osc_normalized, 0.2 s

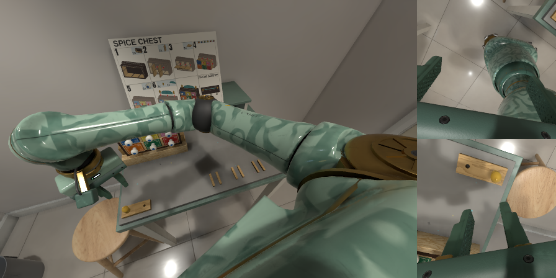R 432 65 926, 1 0 -100, -18 98 0, 34. L 307 275 1086, 0 0 -100, 0 -100 0, 110. Base. Head -37 48. Camera 156 -47 1305, 53 -40 -75, -61 -80 0

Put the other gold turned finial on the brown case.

[-0.109, 0.071, -0.113, 0.000, 0.000, 0.000, 0.37, 0.000, 0.000, 0.000, 0.000, 0.000, 0.000, -1.00, 0.000, 0.000, 0.000, 0.000, 0.000]
